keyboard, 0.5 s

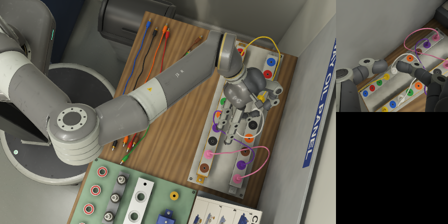R 270 1182 277, 52 78 -36, -81 31 -51, 15, tips 0 -20 158, 30 125 157, 0 18 160, -30 125 157. Base. Camera 1408, 0 97 23, 100 0 0

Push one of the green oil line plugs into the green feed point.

> a23 f7 w32 i6 e8 j4 x1
